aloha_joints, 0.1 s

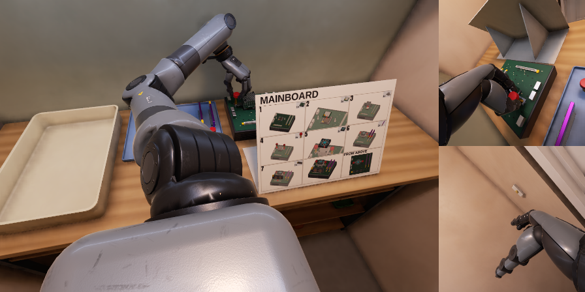R joints -3 30 35 138 -135 53 -93, 514 -296 404, 79 61 -4, 61 -79 8, 96, tips 17 -13 122, 29 106 123, 6 107 125, -18 107 121. L joints -33 66 51 74 103 -91 -73, 258 714 122, 1 1 -100, -83 55 0, 18, tips 18 -28 123, 25 -63 124, 6 -62 124, -13 -42 57. Torso joints 646. Head 79 49. Camera 65 76 578, 13 64 -75, 98 -19 0
[-0.575, 1.159, 0.890, 1.286, 1.804, -1.583, -1.276, 0.18, 0.018, -0.028, 0.123, 0.025, -0.063, 0.124, 0.006, -0.062, 0.124, -0.013, -0.042, 0.057, -0.048, 0.529, 0.611, 2.404, -2.350, 0.930, -1.629, 1.00, 0.017, -0.013, 0.122, 0.029, 0.106, 0.123, 0.006, 0.107, 0.125, -0.018, 0.107, 0.121, 0.646, 1.377, 0.855]

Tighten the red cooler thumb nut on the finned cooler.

[-0.583, 1.152, 0.896, 1.303, 1.793, -1.567, -1.227, 0.20, 0.017, -0.027, 0.123, 0.025, -0.063, 0.124, 0.006, -0.063, 0.124, -0.013, -0.041, 0.057, -0.049, 0.529, 0.614, 2.405, -2.348, 0.930, -1.629, 1.00, 0.017, -0.013, 0.122, 0.029, 0.106, 0.124, 0.006, 0.107, 0.125, -0.018, 0.107, 0.121, 0.646, 1.374, 0.856]
